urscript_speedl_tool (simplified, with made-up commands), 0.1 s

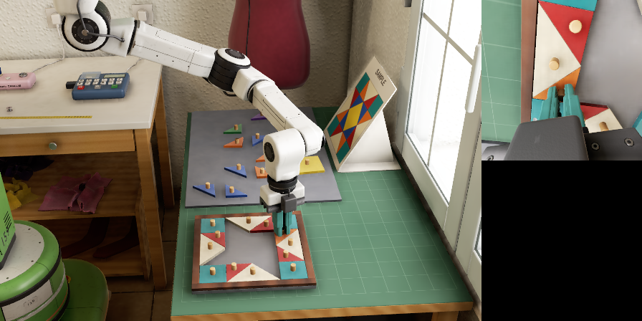R 76 882 1167, 0 100 0, -93 0 -38, 10. Base. Camera 1652, -1 51 86, 100 3 0

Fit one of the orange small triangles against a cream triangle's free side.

speedl(in_tool([0.000, 0.000, 0.000, 0.00, 0.00, 0.00]), a=5)
rq_move(199)
set_base([0.000, 0.000, 0.00])
